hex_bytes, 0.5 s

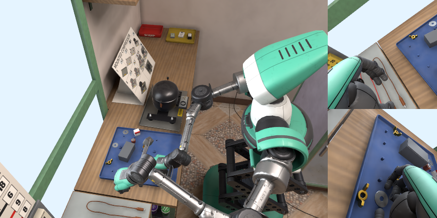R -30 1049 566, 1 100 0, -92 1 39, 24, tips 16 20 106, 17 74 106, 6 43 74, -10 40 66, -21 39 59. L -111 846 424, 22 97 9, 95 -20 -23, 40, tips 15 -19 124, 24 -74 125, 7 -74 125, -10 -40 66, -21 -39 60. Base. Camera 1848, 0 73 69, 100 0 0

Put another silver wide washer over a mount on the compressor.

8017FE804800800800CF081083D8078067BB80B80080080080080080080080080080080080080080080096D800800800800800800800800800800800800800800800800800800
